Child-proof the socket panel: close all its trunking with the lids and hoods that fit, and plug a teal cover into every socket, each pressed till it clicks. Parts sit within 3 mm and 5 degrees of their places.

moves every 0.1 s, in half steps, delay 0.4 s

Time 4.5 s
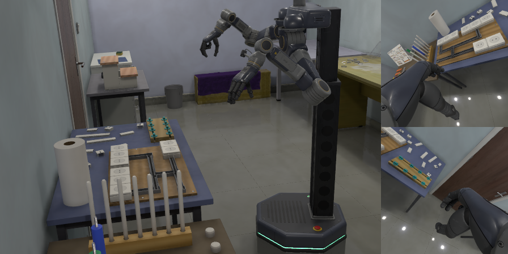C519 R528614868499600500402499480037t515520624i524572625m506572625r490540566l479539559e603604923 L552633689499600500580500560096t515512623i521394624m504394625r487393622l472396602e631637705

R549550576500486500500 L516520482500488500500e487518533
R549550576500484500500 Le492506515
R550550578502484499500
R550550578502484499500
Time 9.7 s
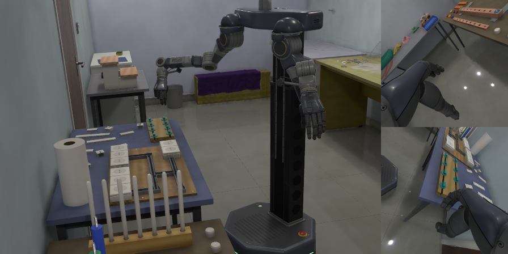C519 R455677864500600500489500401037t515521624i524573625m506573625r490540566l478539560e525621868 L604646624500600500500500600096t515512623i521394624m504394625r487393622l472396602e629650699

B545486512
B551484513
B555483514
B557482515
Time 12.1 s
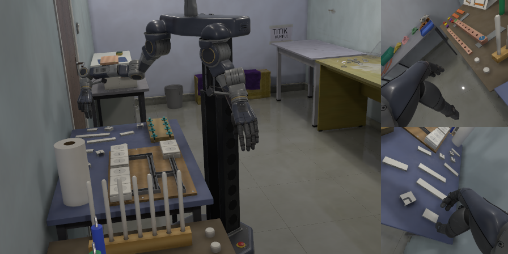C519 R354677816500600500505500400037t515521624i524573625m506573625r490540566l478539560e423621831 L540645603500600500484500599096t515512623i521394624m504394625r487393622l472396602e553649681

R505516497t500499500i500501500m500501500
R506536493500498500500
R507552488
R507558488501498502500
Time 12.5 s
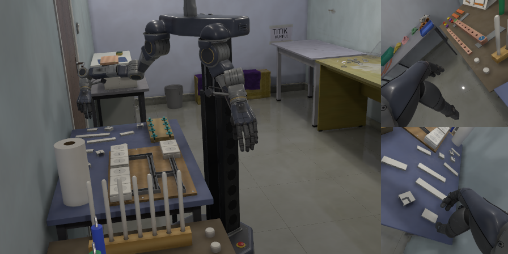C519 R354677816500600500505500400037t515521624i524573625m506573625r490540566l478539560e422621831 L539645603500600500484500599096t515512623i521394624m504394625r487393622l472396602e553649681

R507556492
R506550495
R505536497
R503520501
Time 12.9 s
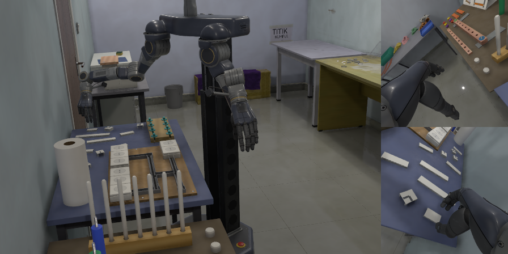C519 R354686814500600500506500400039t515520624i524573625m506574625r490540566l478539560e422624828 L539645603500600500484500599096t515512623i521394624m504394625r487393622l472396602e553649681

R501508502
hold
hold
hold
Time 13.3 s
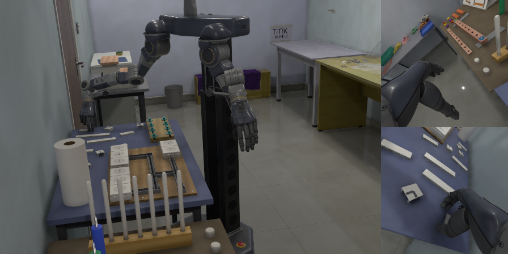C519 R355696813500600500506500400039t515520624i524574625m506574625r490540566l478539560e421627825 L539645603500600500484500599096t515512623i521394624m504394625r487393622l472396602e553649681

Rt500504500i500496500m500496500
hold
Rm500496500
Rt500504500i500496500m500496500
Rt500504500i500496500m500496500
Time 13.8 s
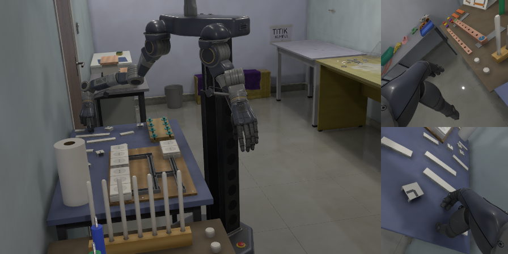C519 R355696813500600500506500400038t515520624i524573625m506573625r490540566l478539560e421627825 L540645603500600500484500599096t515512623i521394624m504394625r487393622l472396602e552649681

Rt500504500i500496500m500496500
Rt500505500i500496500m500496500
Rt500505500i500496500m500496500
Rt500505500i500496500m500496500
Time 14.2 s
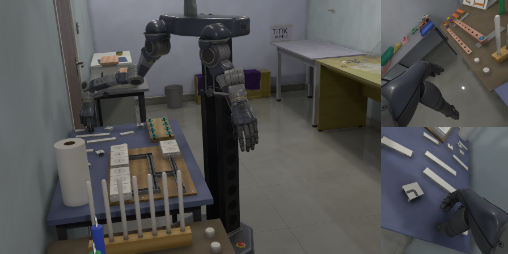C519 R355696813500600500506500400031t515522624i524569625m506567625r490540566l478539560e421626825 L540645603500600500484500599096t515512623i521394624m504394625r487393622l472396602e552649681

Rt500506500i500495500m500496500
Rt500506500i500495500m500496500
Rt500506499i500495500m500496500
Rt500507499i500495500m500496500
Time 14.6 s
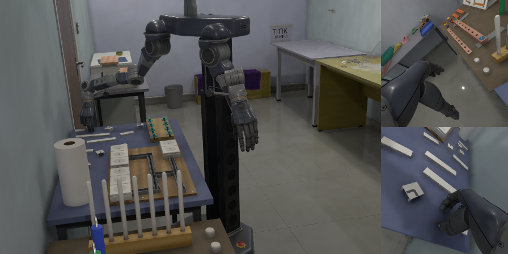C519 R355696813499600501506501400023t515525625i524564625m506563625r490540566l478539560e421626825 L540645603500600500484500599096t515512623i521394624m504394625r487393622l472396602e553649681

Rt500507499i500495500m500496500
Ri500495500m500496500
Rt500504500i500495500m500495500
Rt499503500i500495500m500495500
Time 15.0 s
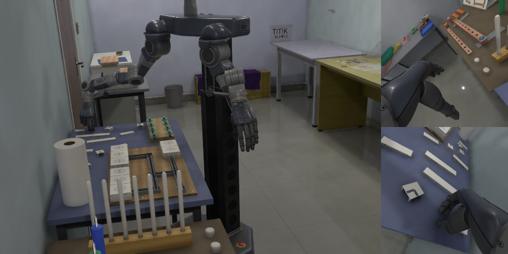C519 R355696813499600501506501400013t515530624i524558625m506558625r490540566l478539560e421626825 L540645603500600500484500599096t515512623i521394624m504394625r487393622l472396602e553649681

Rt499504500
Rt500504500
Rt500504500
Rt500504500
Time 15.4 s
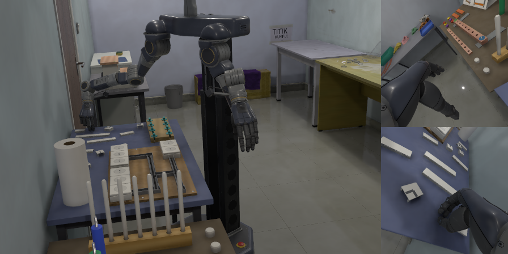C519 R355696812499600500506500400002t515536624i524553626m506552625r490540566l478539560e421627825 L540646603500600500484500599096t515512623i521394624m504394625r487393622l472396602e553649681

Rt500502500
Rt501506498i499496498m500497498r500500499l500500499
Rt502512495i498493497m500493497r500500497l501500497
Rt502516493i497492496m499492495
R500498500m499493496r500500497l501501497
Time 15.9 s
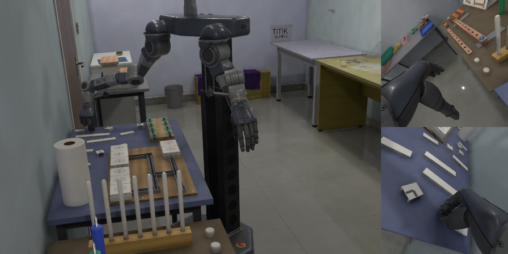C519 R355696813500600500506500400000t515540624i524551626m506551625r490540566l478539560e421627825 L540645603500600500484500599096t515512623i521394624m504394625r487393622l472396602e553649681

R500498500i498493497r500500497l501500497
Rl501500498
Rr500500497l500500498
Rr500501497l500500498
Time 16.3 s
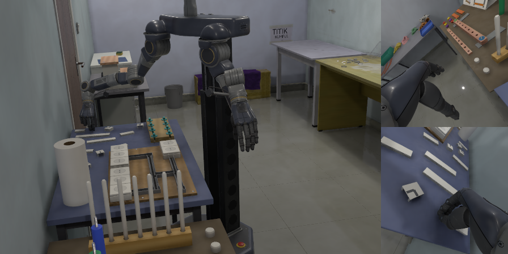C519 R355696813500600500506500400000t515543623i523549625m505549624r490540563l479539557e421627825 L539645603500600500484500599096t515512623i521394624m504394625r487393622l472396602e553649681

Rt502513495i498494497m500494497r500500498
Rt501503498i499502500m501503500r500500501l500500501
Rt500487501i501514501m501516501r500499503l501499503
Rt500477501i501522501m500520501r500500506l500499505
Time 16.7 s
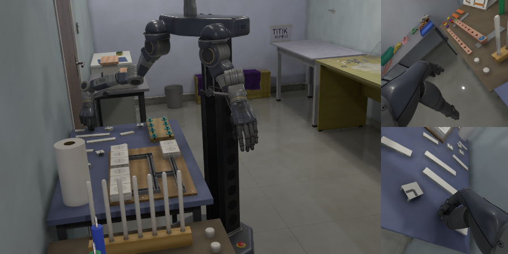C519 R355696813500600500506500400000t515543623i524549625m505549624r490540560l479540554e421626825 L539645603500600500484500599096t515512623i521394624m504394625r487393622l472396602e553649680

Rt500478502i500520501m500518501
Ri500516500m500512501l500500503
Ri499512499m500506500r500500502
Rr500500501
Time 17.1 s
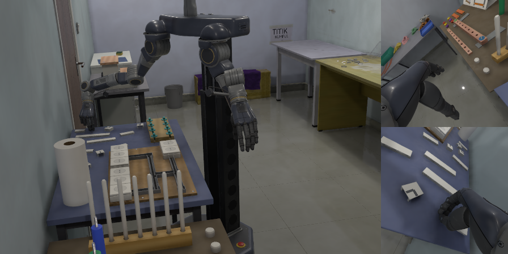C519 R355696813500600500506500400013t515533624i524560625m506562625r490540562l479539556e421626825 L539645603500600500484500599096t515512623i521394624m504394625r487393622l472396602e553649680

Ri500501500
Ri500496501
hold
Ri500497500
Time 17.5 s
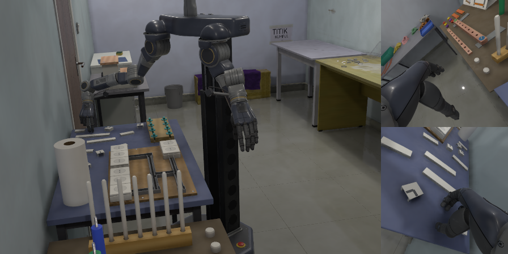C519 R355696813500600500506500400041t515520625i523578625m506573625r490540566l479539559e421626825 L539645603500600500484500599096t515512623i521394624m504394625r487393622l472396602e553649681

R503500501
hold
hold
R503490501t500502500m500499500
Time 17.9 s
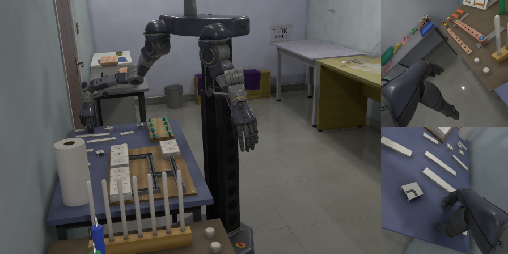C519 R355696813500600500506500400039t515520625i524574625m506574625r490540566l479539559e421626825 L539645603500600500484500599096t515512623i521394624m504394625r487393622l472396602e553649681

R503480501t500501500i500499500
R503460501
R503446501
R503452501
R504470498
R502486499
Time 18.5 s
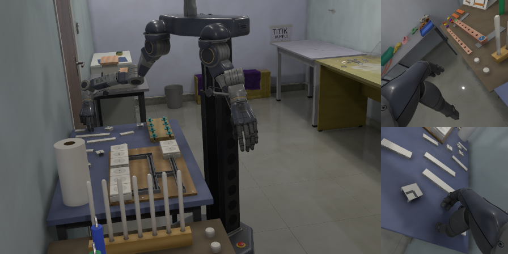C519 R355693813500600500506500400037t515521625i524573625m506573625r490540566l479539559e423626826 L539645603500600500484500599096t515512623i521394624m504394625r487393622l472396602e553649681

hold
R503498501
R503498501
B501499500
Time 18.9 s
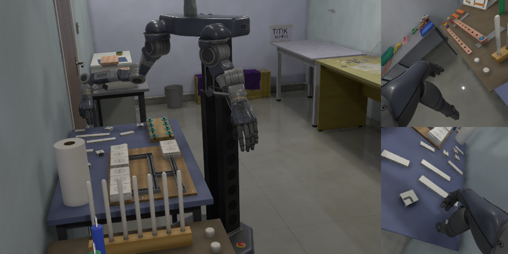C519 R355685813499600500506500400037t515521625i524573625m506573625r490540566l479539559e424625828 L539645603500600500484500599096t515512623i521394624m504394625r487393622l472396602e553649681

B508495500
B518489500
B524485500
B520487500
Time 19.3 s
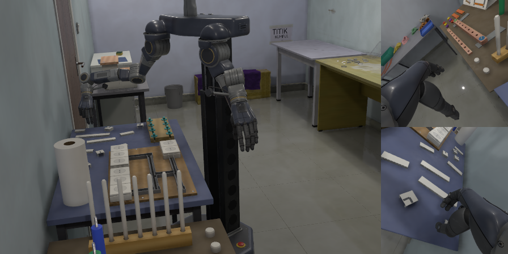C519 R355684813500600500506500400037t515521625i524573625m506573625r490540566l479539559e424625828 L539645603500600500484500599096t515512623i521394624m504394625r487393622l472396602e552649681

hold
hold
hold
hold
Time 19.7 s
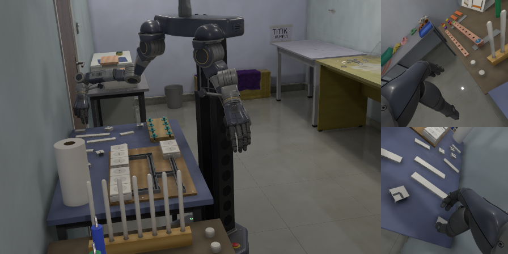C519 R345684811500600500506500400037t515521625i524573625m506573625r490540566l479539559e414625827 L529645602501600500484500599096t515512623i521394624m504394625r487393622l472396602e543649679

hold
hold
hold
hold
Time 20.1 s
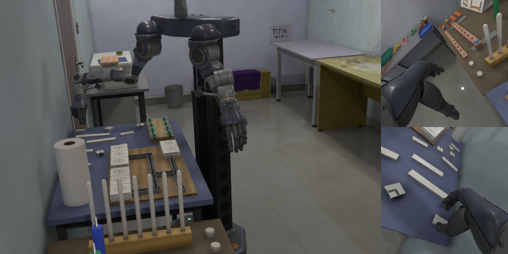C519 R347683812499600500506500400037t515521625i524573625m506573625r490540566l479539559e414625827 L531645602500600499484501599096t515512623i521394624m504394625r487393622l472396602e542649680

hold
hold
R493498499
R483500497
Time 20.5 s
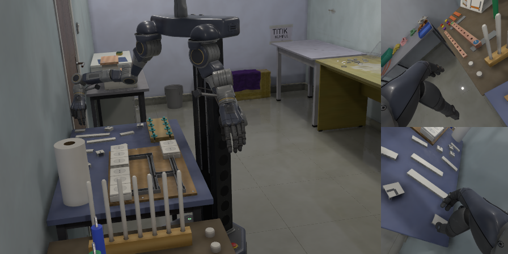C519 R345684812500600500506500400037t515521625i524573625m506573625r490540566l479539559e414625827 L529645602501600500484500599096t515512623i521394624m504394625r487393622l472396602e542649679

R479498497
R481498498 L500500500
R491498500
hold
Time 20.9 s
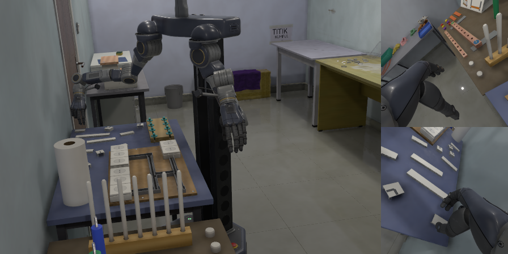C519 R343684811500600500506500400037t515521625i524573625m506573625r490540566l479539559e412624826 L529645602500600500484500599096t515512623i521394624m504394625r487393622l472396602e542649679

hold
hold
R501518502
R499536503
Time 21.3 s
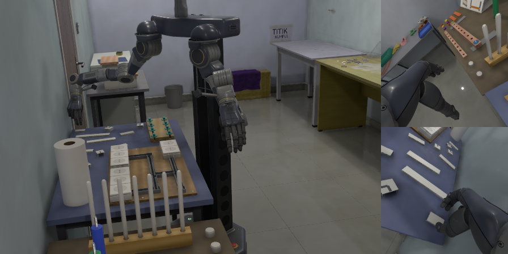C519 R340684811500600500506500400037t515521625i524573625m506573625r490540566l479539559e409623825 L529645602500600500484500599096t515512623i521394624m504394625r487393622l472396602e542649679

R498546501499502498500
R500544500
R502534499
R503522501
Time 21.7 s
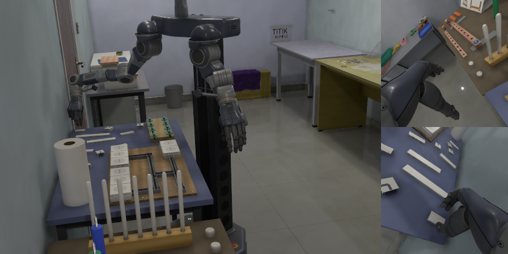C519 R340688811500600500506500400037t515521625i524573625m506573625r490540566l479539559e408623824 L529645602500600500484500599096t515512623i521394624m504394625r487393622l472396602e542649679

hold
hold
hold
hold
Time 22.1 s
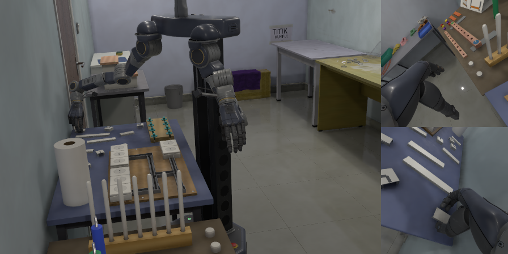C519 R340696811501600500505500400037t515521625i524573625m506573625r490540566l479539559e405624820 L529645602500600500484500599096t515512623i521394624m504394625r487393622l472396602e542649679

Rt500505500i500495500m500495500
hold
Ri500495500m500495500
Rt500506500i500495500m500495500
Ri500495500m500495500
Rt500506500i500495500m500495500
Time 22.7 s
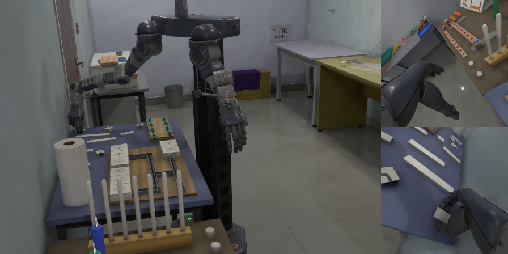C519 R340696812500600500505500400033t515522625i524570625m506570625r490540566l479539559e405624820 L529645602500600500484500599096t515512623i521394624m504394625r487393622l472396602e542649679

Rt500505499i500499500m500499500
Rt501512497i499497499m500497498r500501498l500501499
Rt501518495i499494498m500494497r500500497l501500497
Rt501519494i499492497m500492496l501501497
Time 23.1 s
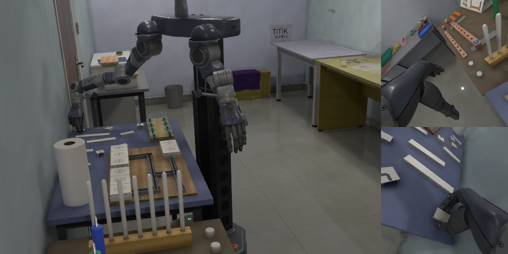C519 R340696812500600500505500400025t515525625i524565626m506565626r490540566l479539559e405624820 L529645602500600500484500599096t515512623i521394624m504394625r487393622l472396602e542649679

Rt501519494i499490497m500490496r500500497
Rt501518495r500500497l501500498
Rm499491497l500500498
Rr500500497l500500498
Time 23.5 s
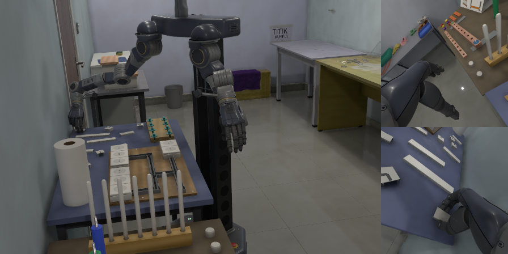C519 R340696812500600500505500400023t515527624i524565625m507565625r490540563l479539557e405624820 L529645602500600500484500599096t515512623i521394624m504394625r487393622l472396602e542649679

hold
R502490499r500501497l500501498
R502470499
R508444494
R518422483r499501499l500501498e539502532
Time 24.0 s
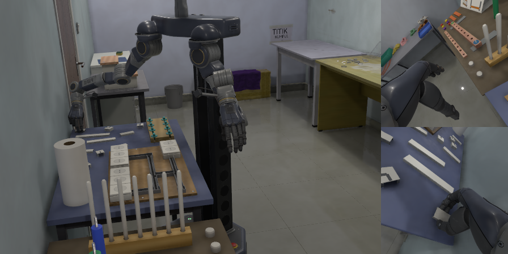C519 R340696812500600500505500400023t515527624i524565625m506565625r490540560l479540554e404624820 L529645602500600500484500599096t515512623i521394624m504394625r487393622l472396602e542649679

R535426462500498500500e549512530
R554448440e560530516
R566474423r500501499e564544501
R569490417498498501500e561546489
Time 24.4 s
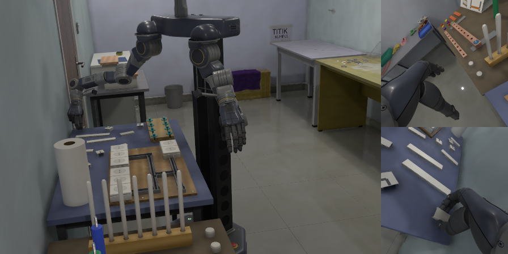C519 R341687810500600500505500400023t515527624i524565625m506565625r490541557l479541552e410624825 L529645602500600500484500599096t515512623i521394624m504394625r487393622l472396602e542649679

R569496415e557546480
R569498417499498498500e553542475
R571500416499498498500e549540473
R571500416
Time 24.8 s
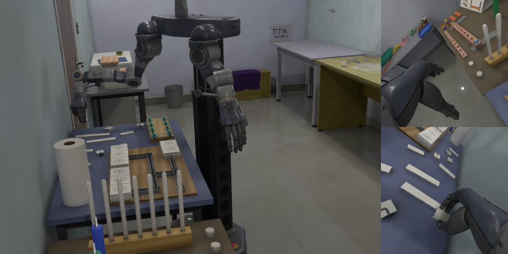C519 R352678796500600500506500400023t515527624i524565625m506565625r490542556l478541551e424633826 L529645602500600500484500599096t515512623i521394624m504394625r487393622l472396602e542649679

R569498417498498501500e549552440
R569498417e549564402
R569500417499498498500e552562374
R569500417e553548363
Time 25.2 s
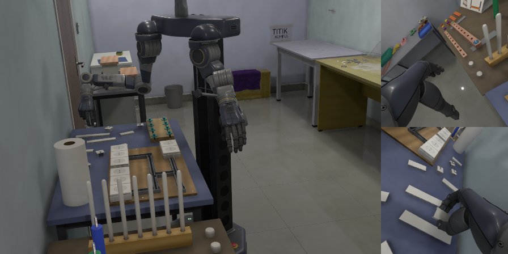C519 R365678780500600500508500400023t515527624i524565625m506565625r490542556l478541551e432639821 L529645602500600500484500599096t515512623i521394624m504394625r487393622l472396602e542649679

R569500417500496500500e559532353
R569498417e564514349
R571498416e569496369
R572500418501498497500e573484411
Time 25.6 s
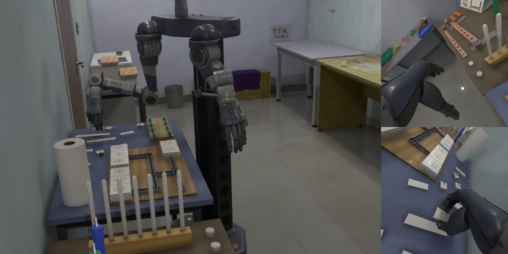C519 R380678761500600499508499400023t515527624i524565625m506565625r490542556l478541551e444652802 L529645602500600500484500599096t515512623i521394624m504394625r487393622l472396602e542649679

R571500421e575476443
R569500421500498500500e576472456
R568500420e574470465
R568500418500498500500e569468477
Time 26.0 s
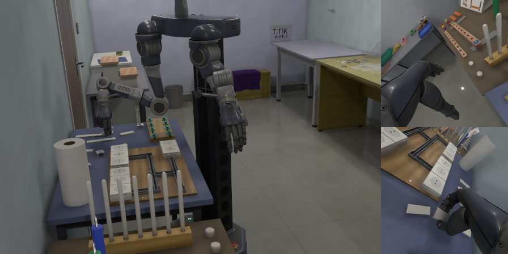C519 R395678742499600499510499401023t515527624i524565625m506565625r490542556l478541551e458656770 L529646601500600500484500599096t515512623i521394624m504394625r487393622l472396602e542650679

R569500417e564468486
R569498417e557470493
R568498420497498499500e550472499
R568500420e542472500
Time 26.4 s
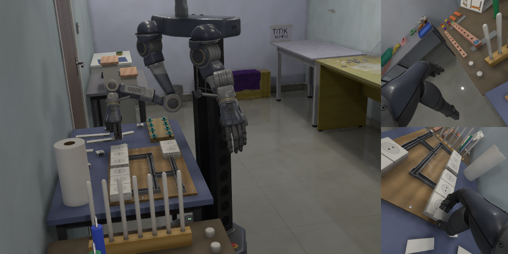C519 R412678722500600500511500401023t515527624i524565625m506565625r490542556l478541551e478648758 L529646602500600500484500599096t515512623i521394624m504394625r487393622l472396602e542649679

R568500420498498501500e537474498
R568498420e532474494
R568498420500498500500e526474490
R568498420e522474485
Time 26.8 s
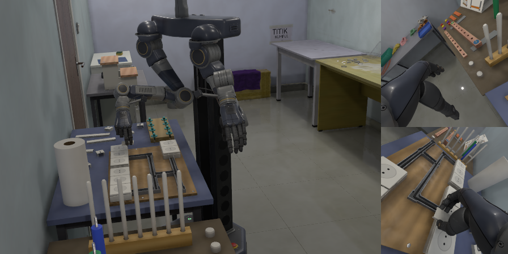C519 R425678705500600500513500401023t515527624i524565625m506565625r490542556l478541551e487643757 L529646601500600500484500599096t515512623i521394624m504394625r487393622l472396602e542650679

R568498418498498501500e520474482
R568500420e520474477
R568500420e517472475
R568498420497498499500e512472470
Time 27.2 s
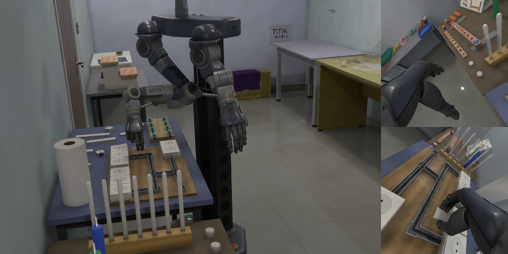C519 R442678684500600501514501401023t515527624i524565625m506565625r490542556l478541551e495636754 L529646601500600500484500599096t515512623i521394624m504394625r487393622l472396602e542649679

R566502423
R561512427498498501500
R547520445
R525528473t503518495r500501499
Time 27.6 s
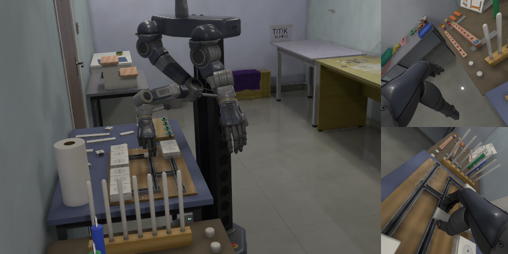C519 R455678668500600501515501401023t515527624i524565625m506565625r490542556l478541551e498632750 L529646601500600500484500599096t515512623i521394624m504394625r487393622l472396602e542650679

R508526494
R502514504
hold
hold
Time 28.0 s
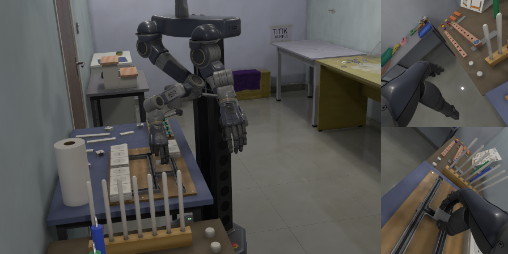C519 R467680652500600500517500401023t515527624i524565625m506565625r490542556l478541551e499627743 L529646601500600500484500599096t515512623i521394624m504394625r487393622l472396602e542650679

hold
hold
hold
Rt500519495
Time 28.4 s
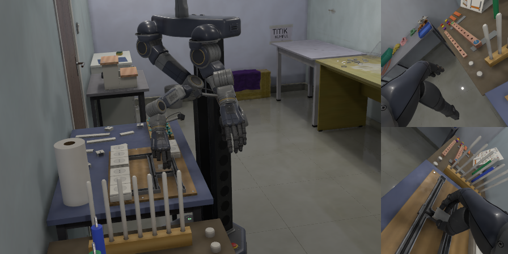C519 R468684651500600500517500401023t516527624i524565625m506564625r490543556l478541551e498628744 L529646602500600500484500599096t515512623i521394624m504394625r487393622l472396602e542650679

R498498505
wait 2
R501500502
hold
R499504498500498500500
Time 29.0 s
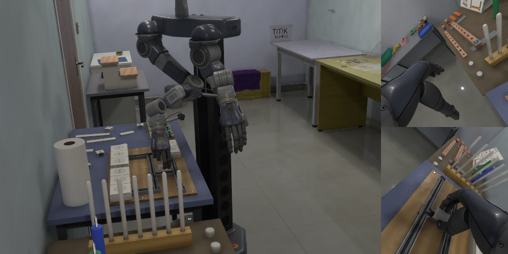C519 R468684651500600500517500401023t515527625i524564625m506564625r490543556l478541551e498628744 L529646601500600500484500599096t515512623i521394624m504394625r487393622l472396602e542650679

R498510496502496499500
R499516498
R500520500
R501518502
R500514504
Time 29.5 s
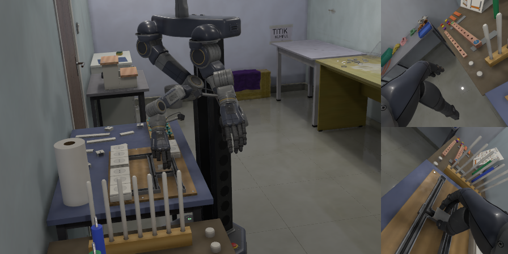C519 R468685651500600500517500402023t515527625i524564625m506564625r490543556l478541551e498628743 L529646601500600500484500599096t515512623i521394624m504394625r487393622l472396602e542650679

R499512503
R501512502
hold
hold
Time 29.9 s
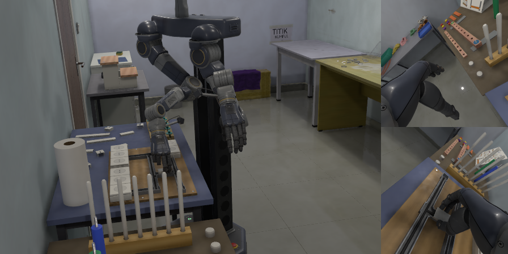C519 R468689650500600501518501402023t515527625i524564625m506564625r490543556l478541551e496629742 L529646601500600500484500599096t515512623i521394624m504394625r487393622l472396602e542650679

hold
R499502503t502514496i499493498m500493497
R499504503t500505499i500498499m500498499
Rt500499500i500501500m500501500
